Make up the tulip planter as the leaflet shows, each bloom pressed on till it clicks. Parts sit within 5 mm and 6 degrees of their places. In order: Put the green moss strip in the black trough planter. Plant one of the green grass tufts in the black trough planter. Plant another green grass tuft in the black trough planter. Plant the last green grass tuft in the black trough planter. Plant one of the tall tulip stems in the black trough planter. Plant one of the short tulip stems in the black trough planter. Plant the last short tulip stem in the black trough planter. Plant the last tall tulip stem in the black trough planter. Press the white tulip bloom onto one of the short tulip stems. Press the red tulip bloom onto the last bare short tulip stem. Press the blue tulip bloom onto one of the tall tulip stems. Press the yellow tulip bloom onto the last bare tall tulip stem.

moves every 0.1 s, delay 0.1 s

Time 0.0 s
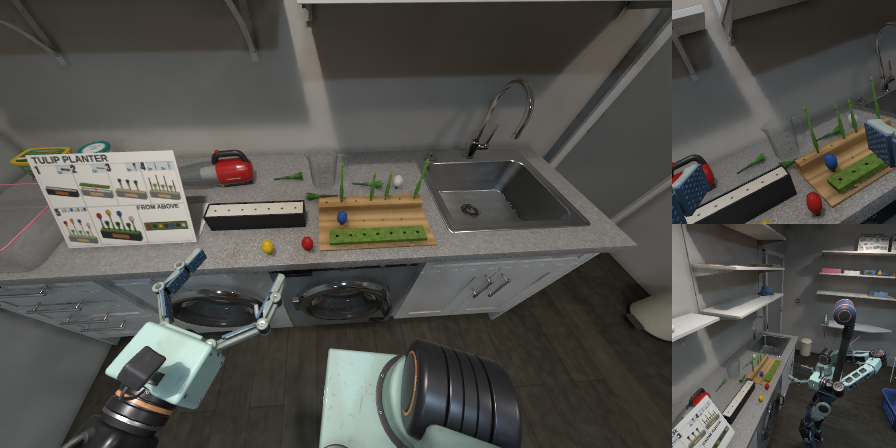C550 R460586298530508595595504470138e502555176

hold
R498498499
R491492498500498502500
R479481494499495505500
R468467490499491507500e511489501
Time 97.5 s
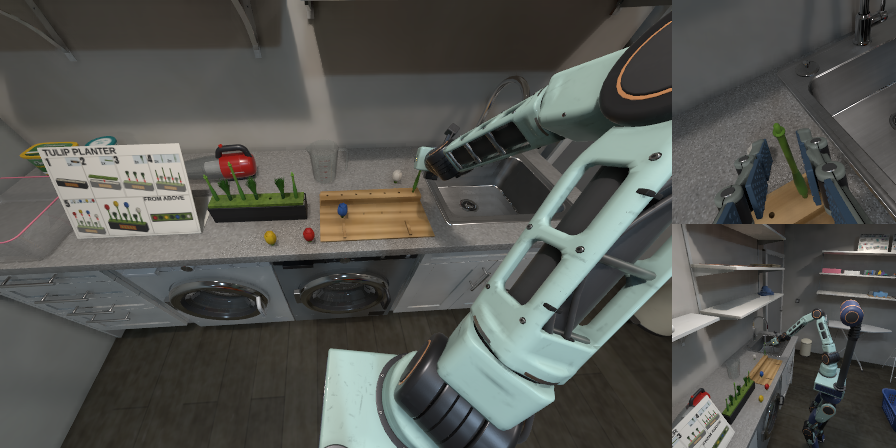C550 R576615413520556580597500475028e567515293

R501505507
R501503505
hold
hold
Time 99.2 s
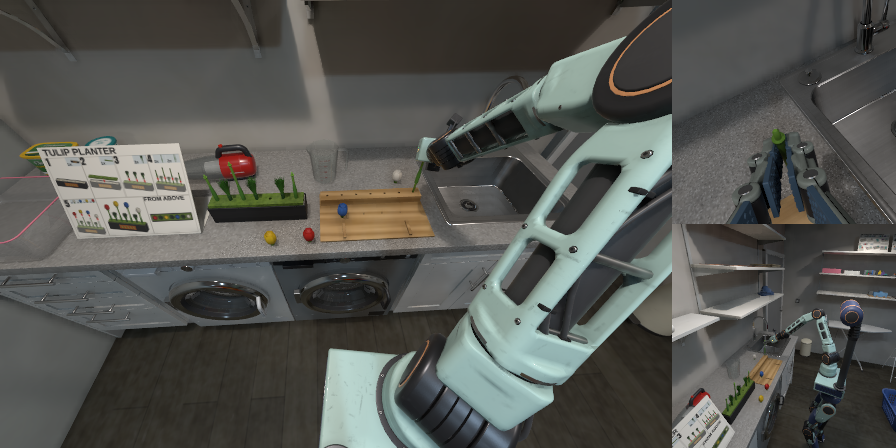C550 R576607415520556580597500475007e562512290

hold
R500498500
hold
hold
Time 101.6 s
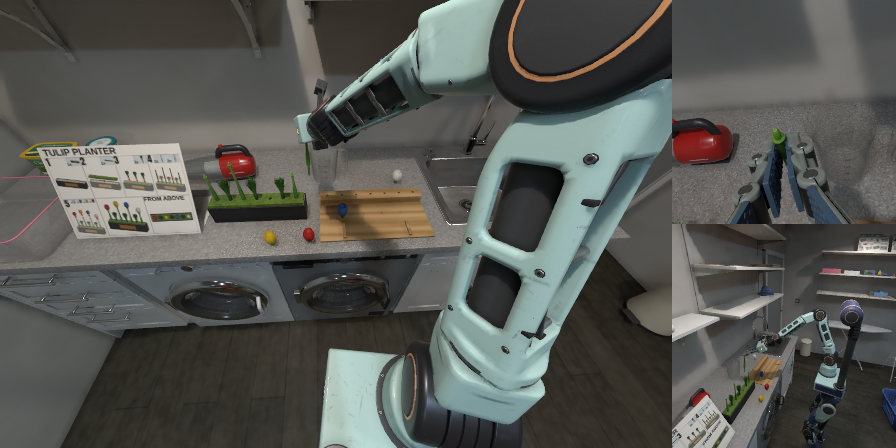C550 R473587411469550581593500536007e536508290

R448493493500490500500
R450495491499491500500
R463496489498493499500
R477497488498495499500
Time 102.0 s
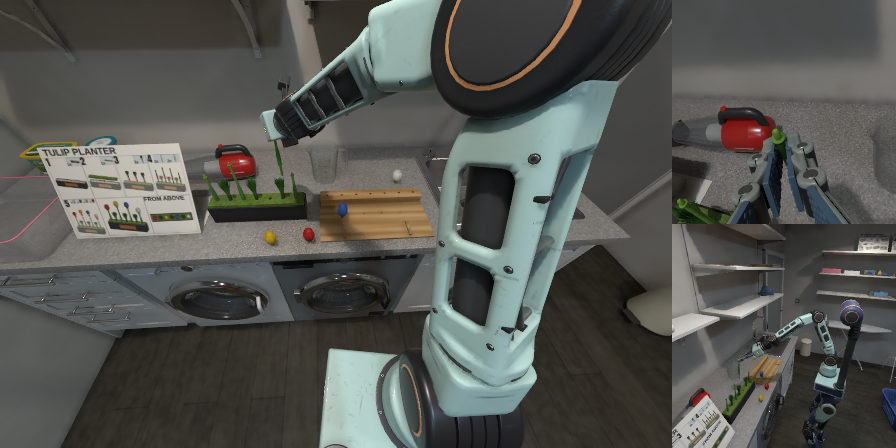C550 R452585407459552575588500548007e527508291

R483495489498496499500e489497492
R485498490498497499500e502500502
R486508488497497498500e503502505
R492517490498498498500e496502503
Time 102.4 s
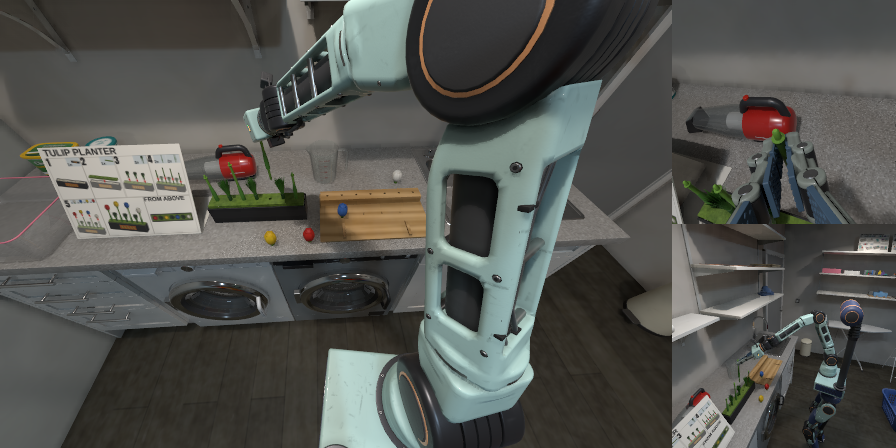C550 R445586402456556571585500553007e525508290

R495520494499498499500e493503504
R499517499e499504507
hold
R501502500
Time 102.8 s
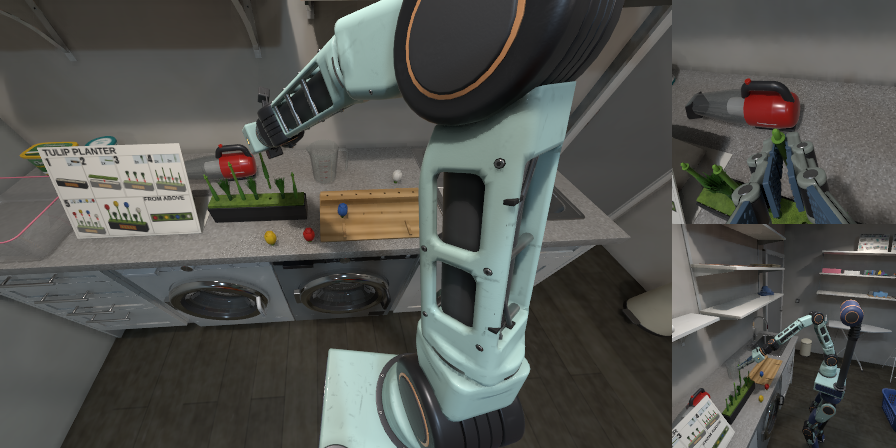C550 R444592401456556570584500554007e524510292

hold
hold
R499504495
R498508490
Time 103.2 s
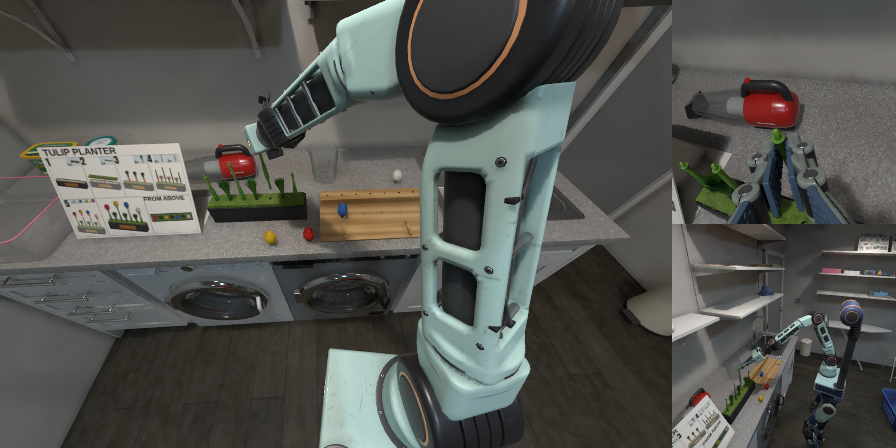C550 R444593399456556570584500554007e524510293

R498509489
R499510491
R499509495
R499509498
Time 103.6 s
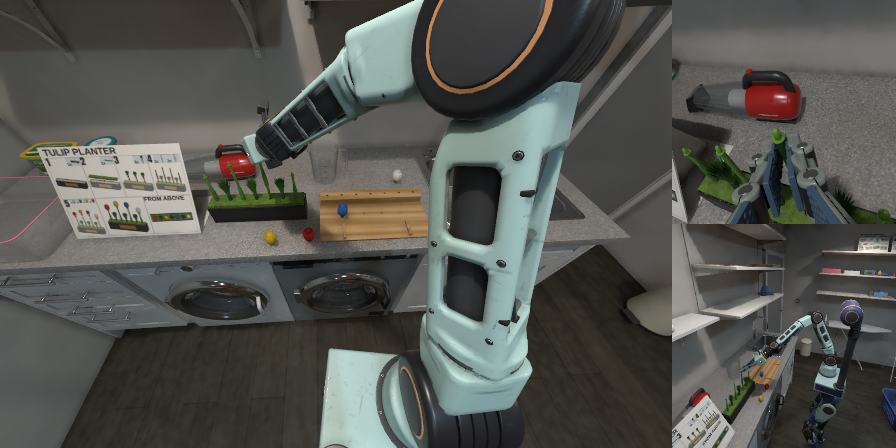C550 R443597396456556570584500554007e527510295

R500509500
R500509500
R500511500
R500512500
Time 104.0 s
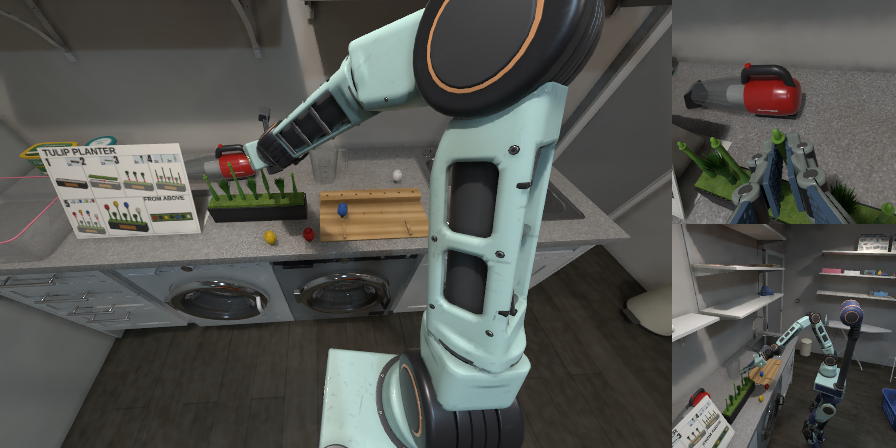C550 R443601396456556570584500554007e529512299

R500515500
R500518500
R500518500
R499515500
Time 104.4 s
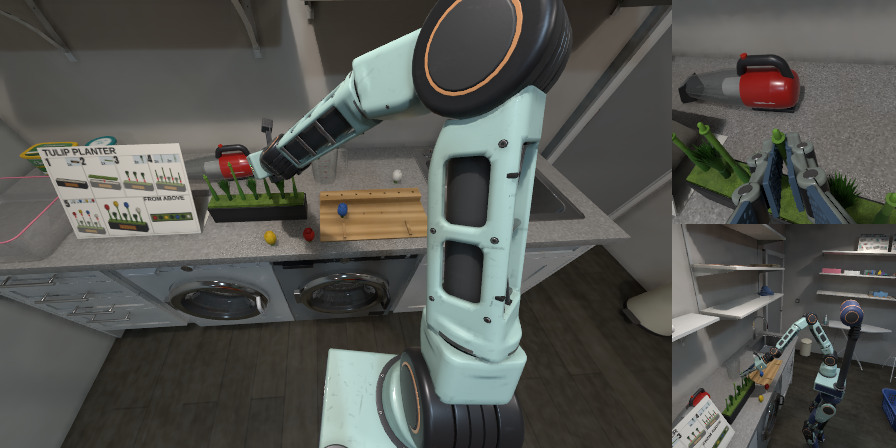C550 R443608396456556570584500554007e531516305

R500508500
hold
hold
R500501500500500500515
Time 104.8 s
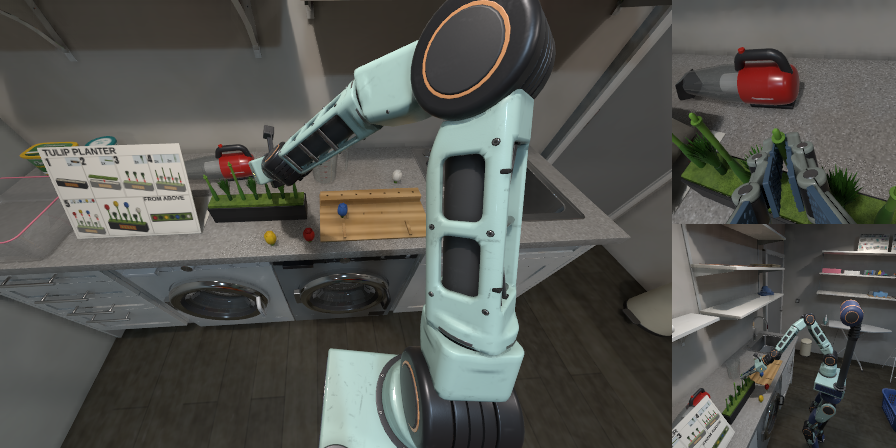C550 R443610396456556570584500554007e531518307

R500501500500500500509
hold
hold
hold
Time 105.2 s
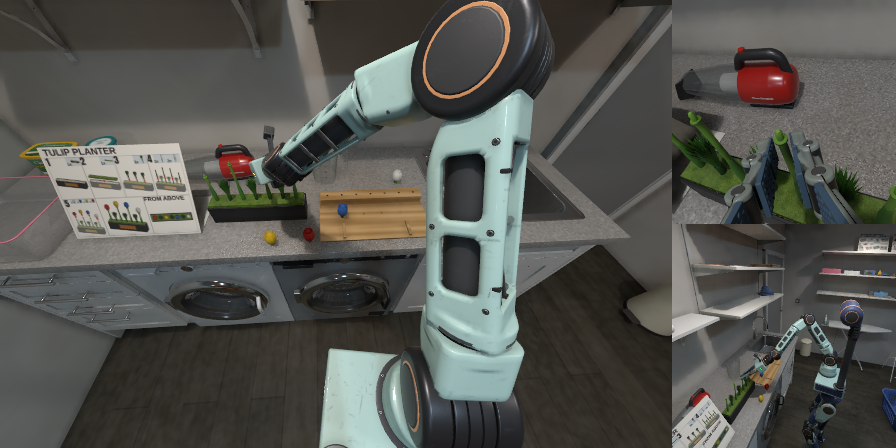C550 R443611396456556570584500554016e531518307

hold
hold
hold
hold
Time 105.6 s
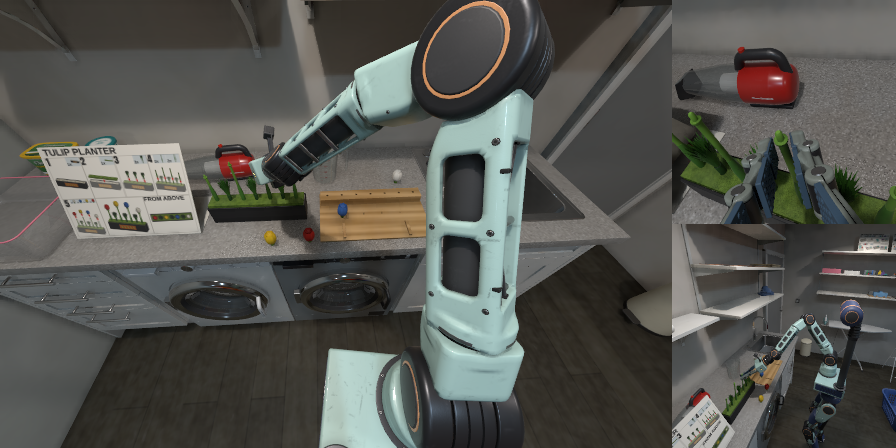C550 R443610396456556570584500554016e531518307

R505494492
R511487484500500500540
R516482478500500500540
R519482478500500500540
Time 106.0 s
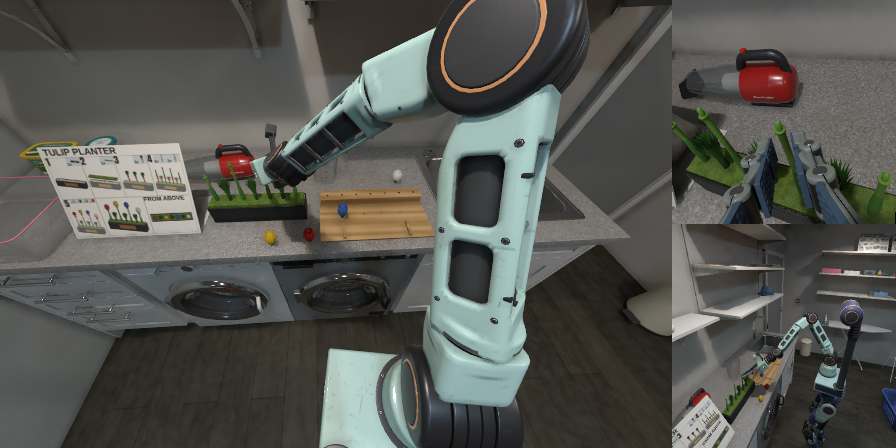C550 R447606390455556570584500554027e534513300

R526489486500502500500
R534497494500504500500
R542506504500506500500
R547511510500508500500
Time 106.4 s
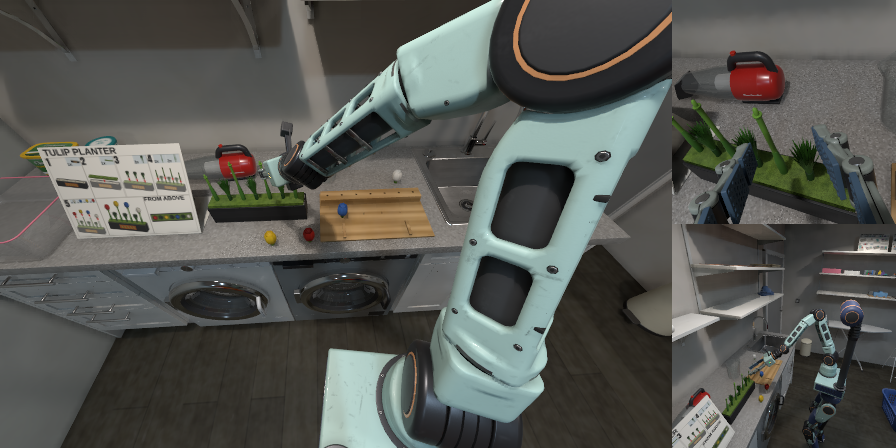C550 R462604387459555573587500549057e540508291

R550514513500508500500
R549515515501508501500
R548517517501509501500
R547519518501509500500
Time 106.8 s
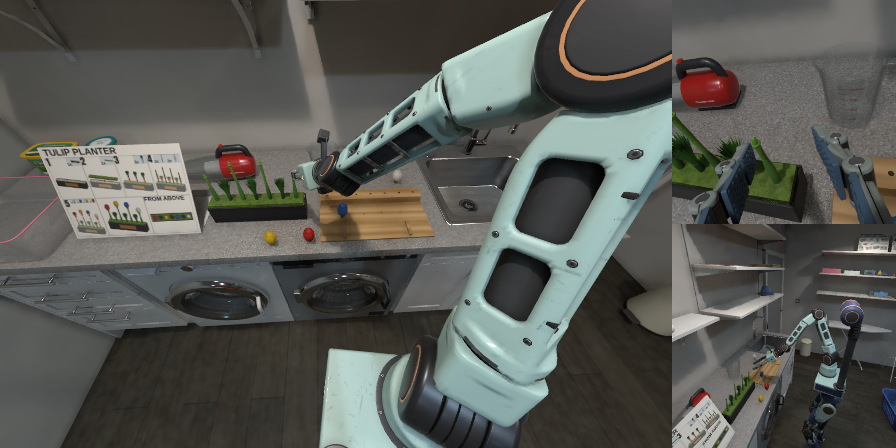C550 R484610393469554578593500537057e551511294

R546520519501509500500e516511514
R546521520501510500500e516512515
R546520520501510500500
R546520520500509500500
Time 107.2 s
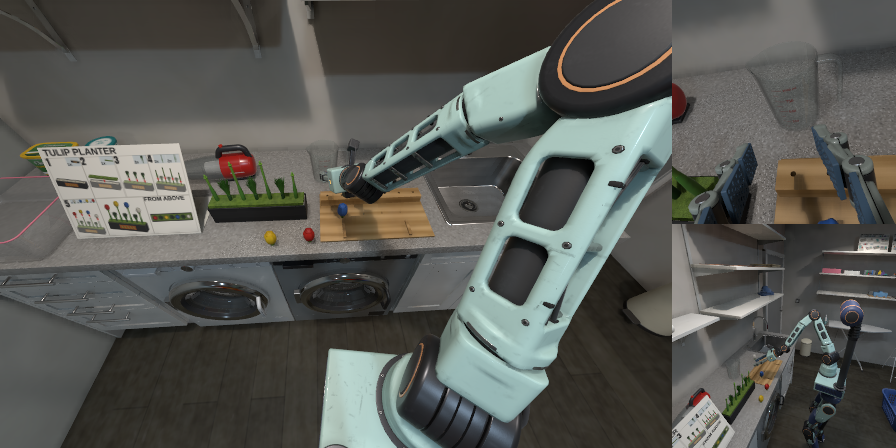C550 R507620403481553583598500522057e559517301

R547520521500509500500
R546521521501509500500
R546521522501510500500
R546521521501510500500
